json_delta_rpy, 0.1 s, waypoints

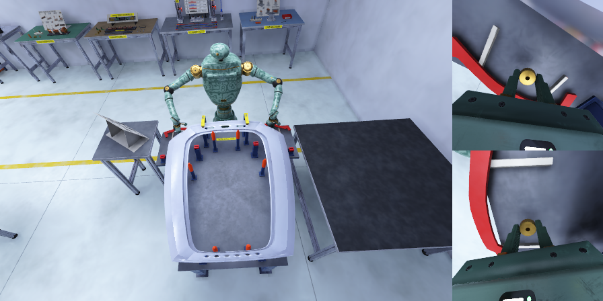R 418 -465 60, -1 -2 -100, 98 20 -1, 32. L 426 462 63, 0 1 -100, 36 -93 -1, 33. Base. Camera 1734 15 1481, -60 -1 -80, 4 100 -4

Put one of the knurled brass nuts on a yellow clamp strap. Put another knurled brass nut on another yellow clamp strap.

{"right": {"position": {"x": -1.6, "y": 26.1, "z": 42.1}, "rotation": {"roll": -1.2, "pitch": -0.9, "yaw": 17.4}, "grip": 0.20}, "left": {"position": {"x": -15.1, "y": -11.3, "z": 65.5}, "rotation": {"roll": 0.7, "pitch": 5.9, "yaw": 8.8}, "grip": 0.21}, "base": {"forward": -0.3, "left": -0.1, "turn_left": 0.0}}
